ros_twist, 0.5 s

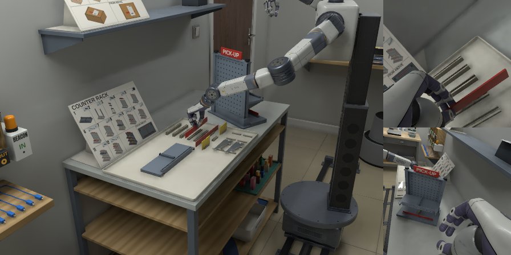R 381 -331 517, -22 35 -91, 73 68 9, 13, tips 15 33 124, 24 61 125, 7 61 125, -10 40 66, -22 39 59. L 647 416 64, 1 0 -100, -98 21 -1, 0, tips 15 -41 123, 23 -54 125, 6 -53 125, -10 -43 56, -21 -39 53. Base. Camera 141 2033 791, 29 -87 -40, -95 -31 -2

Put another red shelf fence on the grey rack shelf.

right_twist: {linear: {x: 0.000, y: 0.000, z: 0.000}, angular: {x: 0.00, y: 0.00, z: 0.00}}
right_gripper: {position: 0.014}
right_thumb: {thumb_x: 0.000, thumb_y: 0.000, thumb_z: 0.000}
right_index: {index_x: 0.000, index_y: 0.000, index_z: 0.000}
right_middle: {middle_x: 0.000, middle_y: 0.000, middle_z: 0.000}
right_ring: {ring_x: 0.000, ring_y: 0.000, ring_z: 0.000}
right_little: {little_x: 0.000, little_y: 0.000, little_z: 0.000}
left_twist: {linear: {x: -0.165, y: 0.062, z: 0.116}, angular: {x: -0.05, y: -0.10, z: 0.02}}
left_gripper: {position: 0.000}
left_thumb: {thumb_x: 0.000, thumb_y: 0.000, thumb_z: 0.000}
left_index: {index_x: 0.000, index_y: 0.000, index_z: 0.000}
left_middle: {middle_x: 0.000, middle_y: 0.000, middle_z: 0.000}
left_ring: {ring_x: 0.000, ring_y: 0.000, ring_z: 0.000}
left_little: {little_x: 0.000, little_y: 0.000, little_z: 0.000}
cmd_vel: {linear: {x: 0.000, y: 0.000}, angular: {z: 0.000}}
